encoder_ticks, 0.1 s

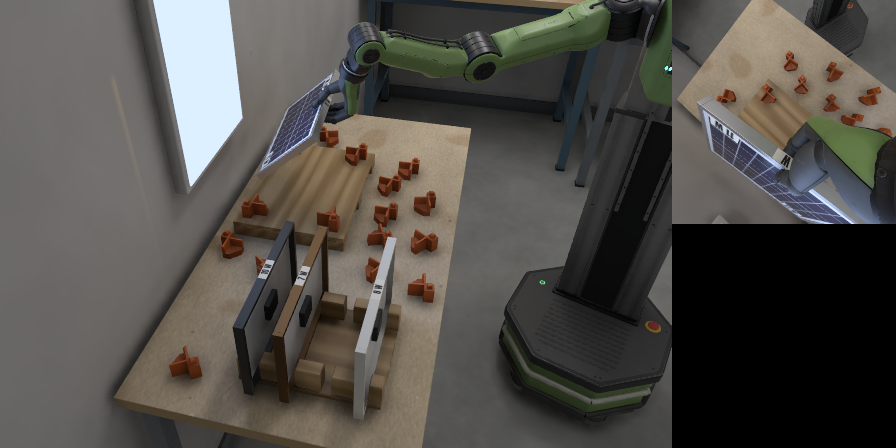R joints 64 45 41 -96 -155, 525 -696 279, 27 -82 -51, -34 41 -84, 0, tips 15 37 123, 21 51 125, 8 51 124, -12 49 121. Torso joints 710. Base. Camera 1554 44 972, -64 -43 -64, -56 83 0
2773,2555,2515,960,288,0,15,37,123,21,51,125,8,51,124,-12,49,121,710,0,0,2048

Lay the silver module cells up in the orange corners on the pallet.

2763,2558,2543,946,291,0,17,75,101,18,24,108,5,42,119,-12,44,119,690,0,0,2048
